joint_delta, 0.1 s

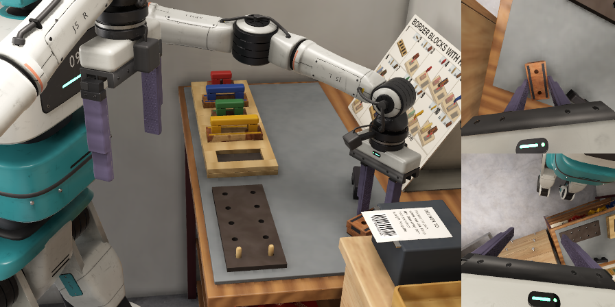R joints 111 40 -67 112 121 -115 82, 334 -164 1154, 0 0 -100, 0 100 0, 128. L joints 86 16 -96 34 -86 82 -102, 641 228 858, 0 0 -100, -86 52 0, 49. Torso joints 356. Base. Camera 735 -833 1591, -31 81 -50, 93 36 2

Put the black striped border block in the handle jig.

R501500501501501500501500 L517537500570499510523491 B500500500
